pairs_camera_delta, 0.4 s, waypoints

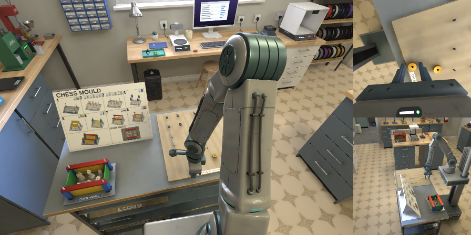R 73 241 779, 1 70 71, -4 -71 70, 35. Base. Camera 747, 0 -71 -71

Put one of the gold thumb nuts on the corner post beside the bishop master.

position x=+0 y=-1 z=-1 grip=-35
